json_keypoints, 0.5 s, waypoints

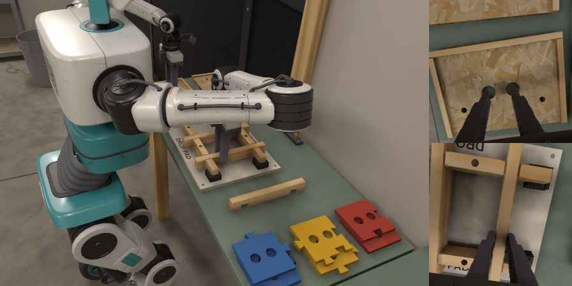R 337 -149 34, 0 0 -100, -10 -100 0, 23. L 376 300 33, 0 0 -100, -6 -100 0, 37. Base. Camera -125 -842 707, 42 68 -60, 87 -50 5
{"right": {"points": [337.0, -148.4, 154.0, 339.4, -127.6, 33.9, 335.1, -170.0, 34.0]}, "left": {"points": [375.9, 299.7, 152.9, 374.0, 271.6, 32.9, 377.2, 328.3, 33.0]}, "base": [0.0, 0.0, 0.000]}

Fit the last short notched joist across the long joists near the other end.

{"right": {"points": [337.1, -148.6, 160.4, 340.1, -118.9, 40.4, 334.2, -178.8, 40.5]}, "left": {"points": [376.1, 299.6, 152.8, 374.1, 271.4, 32.8, 377.3, 328.1, 32.8]}, "base": [0.1, 0.0, 0.000]}
